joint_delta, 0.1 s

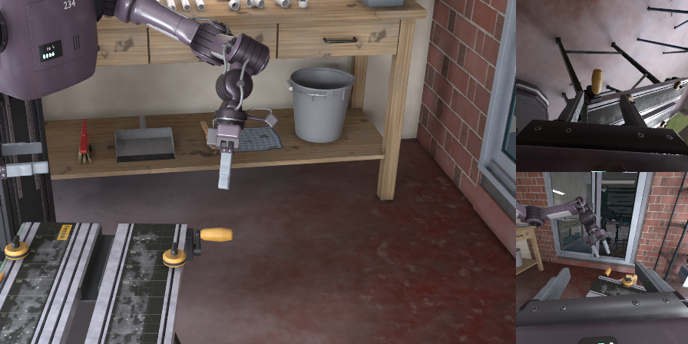R joints -32 40 50 119 -65 40 -147, 400 -308 1009, 57 82 -7, 82 -56 14, 110. L joints 67 18 -55 69 -77 -18 -19, 615 -10 893, 22 -46 -86, 50 -70 50, 60. Torso joints 663. Camera 1461 -1125 1667, -50 73 -47, 82 57 2

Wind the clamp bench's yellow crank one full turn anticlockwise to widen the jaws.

R504500508505496500510500 L506501499503496503507500 T475
